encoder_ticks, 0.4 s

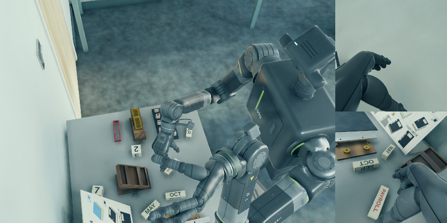R joints 8 19 -18 111 47 -78 -8, 369 -85 73, -20 25 -95, 76 65 1, 68, tips 15 -10 124, 15 102 125, 6 44 74, -10 41 66, -22 39 59. L joints 79 22 -16 115 -7 -98 108, 508 283 751, 96 -24 11, -23 -97 -8, 96, tips 15 12 123, 21 -106 124, 4 -106 125, -13 -107 122, -28 -104 102. Torso joints 387. Base. Camera 562 520 1354, -16 -54 -82, -97 23 3
2135,2266,1845,3308,2581,1163,1961,68,15,-10,124,15,102,125,6,44,74,-10,41,66,-22,39,59,2942,2298,1871,3356,1969,938,3275,96,15,12,123,21,-106,124,4,-106,125,-13,-107,122,-28,-104,102,387,0,0,2048

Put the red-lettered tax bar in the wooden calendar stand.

2168,2258,1917,3162,2800,1130,1917,67,15,-10,124,15,103,125,6,44,74,-10,41,66,-21,39,59,2942,2298,1871,3356,1968,938,3275,96,15,12,123,21,-106,124,4,-106,125,-13,-107,122,-28,-104,102,387,0,0,2048
